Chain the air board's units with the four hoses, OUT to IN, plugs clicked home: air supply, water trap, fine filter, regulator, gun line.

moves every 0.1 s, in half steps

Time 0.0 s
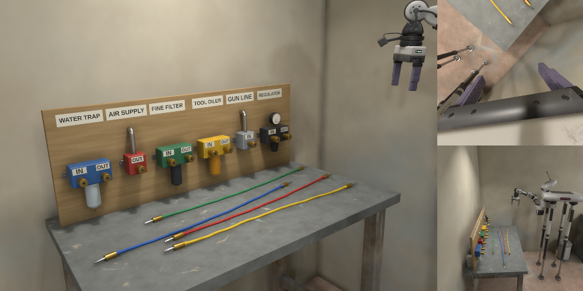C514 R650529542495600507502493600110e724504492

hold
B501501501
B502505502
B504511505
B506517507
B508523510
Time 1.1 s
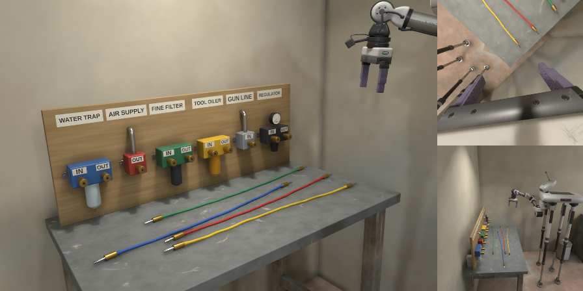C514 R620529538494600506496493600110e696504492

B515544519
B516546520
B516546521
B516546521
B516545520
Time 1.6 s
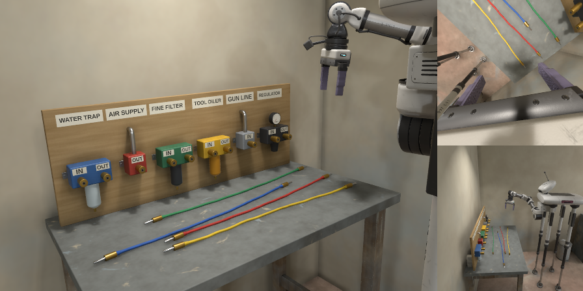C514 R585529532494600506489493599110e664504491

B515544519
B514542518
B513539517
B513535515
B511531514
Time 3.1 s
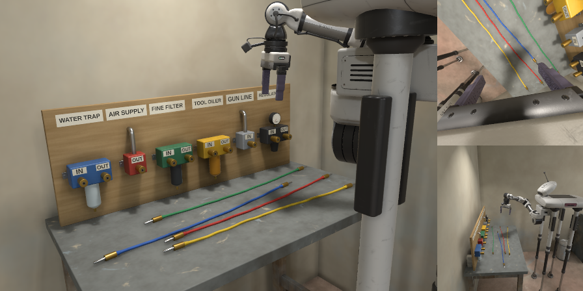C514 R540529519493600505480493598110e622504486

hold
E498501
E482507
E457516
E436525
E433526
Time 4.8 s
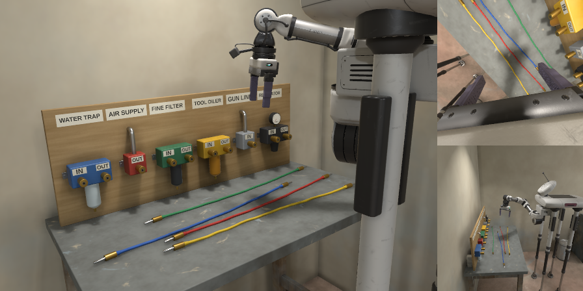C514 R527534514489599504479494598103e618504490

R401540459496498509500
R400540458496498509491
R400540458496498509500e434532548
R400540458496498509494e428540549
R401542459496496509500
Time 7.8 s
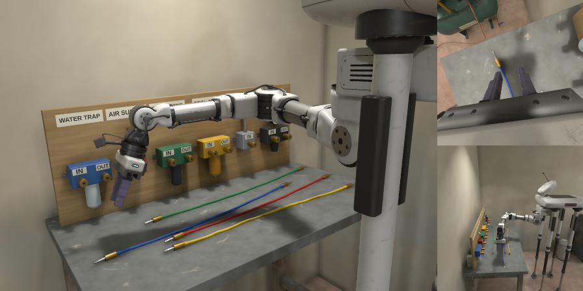C514 R429588466464591481453500588034e536533505

R522578455502460497500
R518568461502464497500
R514554470501472498500
R508530481501484498500
R505512493
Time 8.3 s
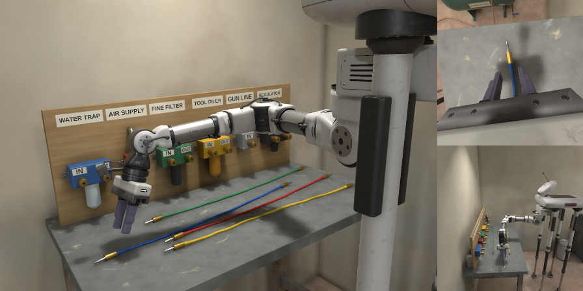C514 R433603458473593474431500572034e533542504

hold
hold
hold
R488526489500504500500
R476554478499508502500
R471568475499508502500
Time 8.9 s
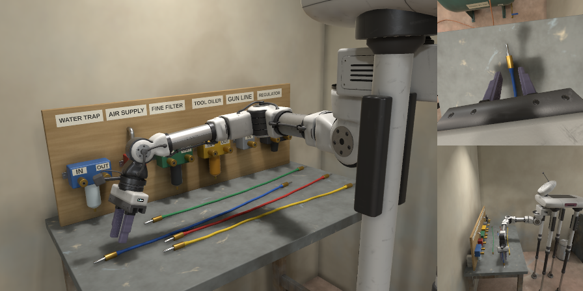C514 R430610455471592474433500575034e531545503

R477558481500508500500
R486544485
R490532490
R493520495
hold
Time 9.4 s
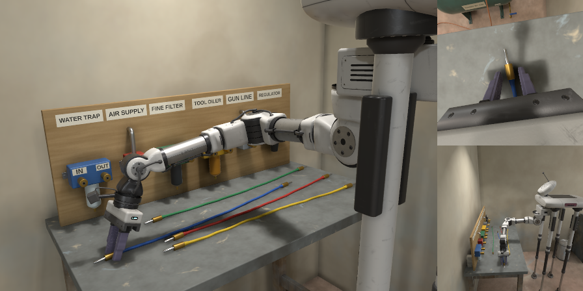C514 R427618452471592475435500576033e526550500

hold
R499506502500500500466
hold
hold
hold
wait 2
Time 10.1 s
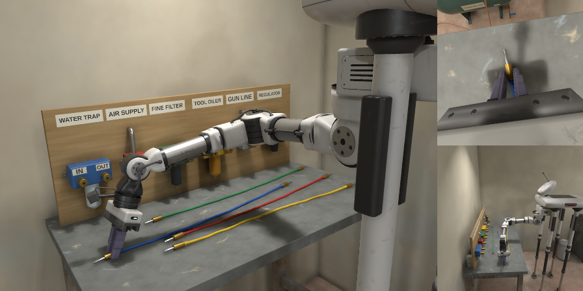C514 R427618453470592476436499577015e526549500

hold
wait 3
R486482482498510499500
R471460472498522499500
R463444473500532500500
R469448488500538500500
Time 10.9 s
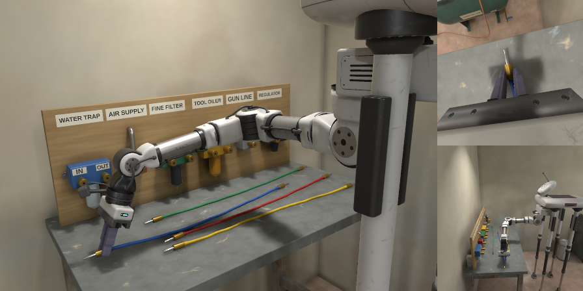C514 R422612449468592479446500584014e522545498

R476454500500540500500
R481462509500540500500
R486468512500540500500
R488470516500542500500
R491472520500542500500
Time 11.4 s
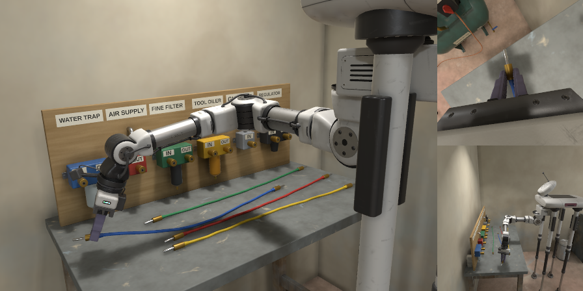C514 R418602450462592491478501598014e519537496

R492474521501540498500
R494476523501540498500
R494478525500540500500
R494478525500540500500
R494478525500540500500
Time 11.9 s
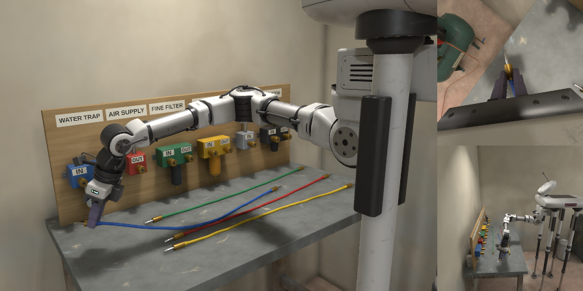C514 R416596456462592504513501599014e518531494

R495476524501542498500
R497478525501542498500
R497476525500540500500
R497478525500540500500
R497476525500540500500
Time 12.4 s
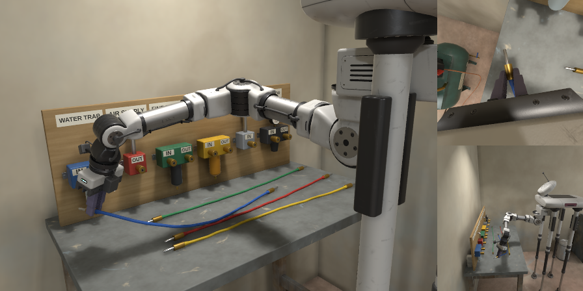C514 R415590462466592517547501588014e515526492

R497476525501540498500
R496478527501540498500
R494478530501540498500
R489478536500540500500
R484478543500536500500
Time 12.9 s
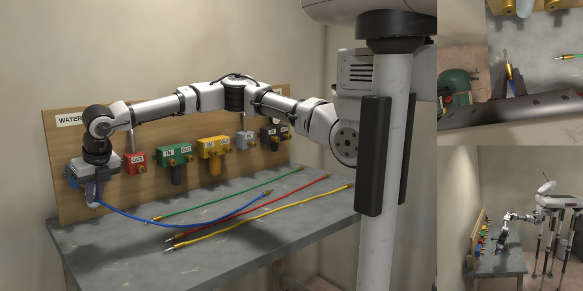C514 R414585470475593528574500567014e511523487

R479482547502524501500
R478488545502512501500
R485496528500504500500
R494500513
hold
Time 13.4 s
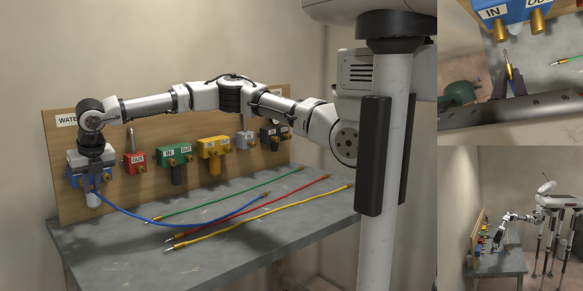C514 R410582478478593531582500558014e509523485

hold
hold
R494500505497504498500
R486500510493504495500
R485500511
R490500510498502499500
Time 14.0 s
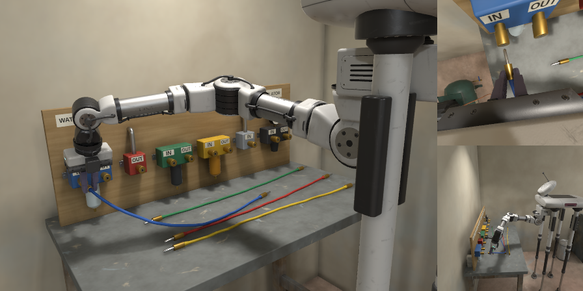C514 R408582480480594528582500557014e507524483

R494498513
R491498516
R487500518
R485504521
R486502520
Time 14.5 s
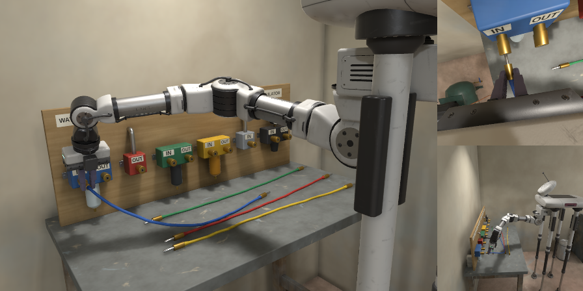C514 R405582483481594528583500556014e505525482

R483502524
R481504526
R483504524
R482504529
R478504534
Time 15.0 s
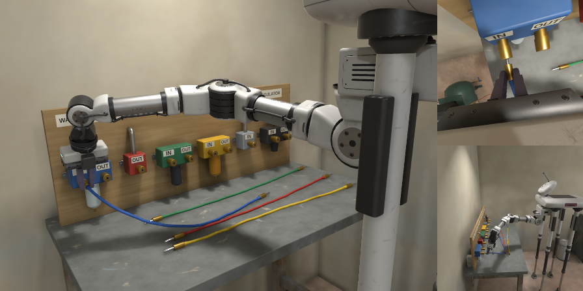C514 R404582485483595527583499556014e503527480

R476504537
R475504539
R478502534
hold
hold
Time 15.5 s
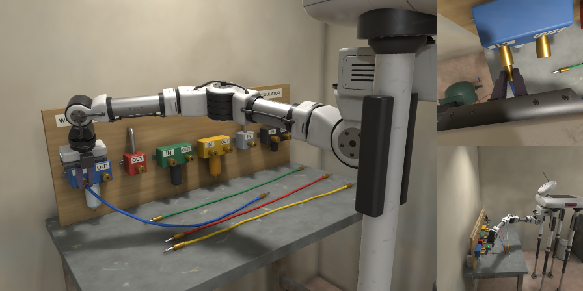C514 R403582487483595526583499556014e502527479

hold
hold
R491502516
R495502511
R499500504
R503500500
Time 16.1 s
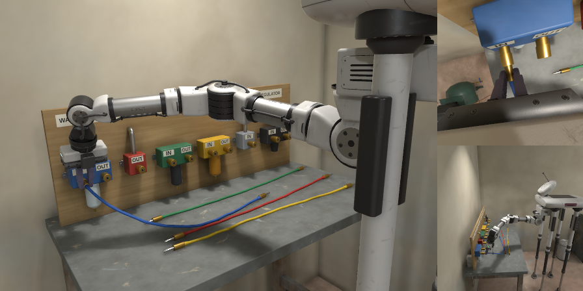C514 R403582487482595526583500556014e503527480

hold
R503500500
hold
hold
R503500500503500500520
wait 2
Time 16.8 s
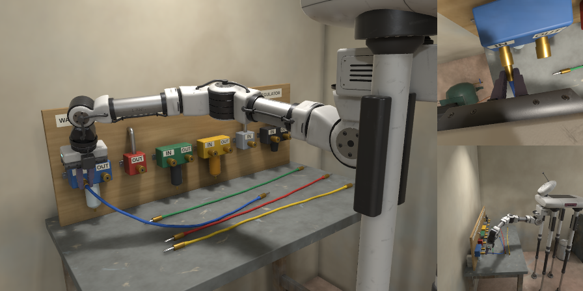C514 R403583487481594528583500556021e503527480

hold
hold
hold
hold
hold
R513472485
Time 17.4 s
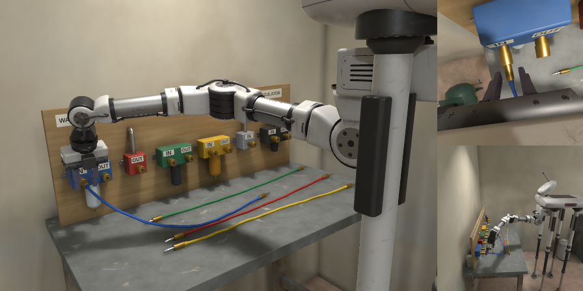C514 R403582487481594529583500556034e504526480

R531448473500504500500
R565448485499512502500
R591476511500522500500
R604504537500530500500
R604520544498532499500
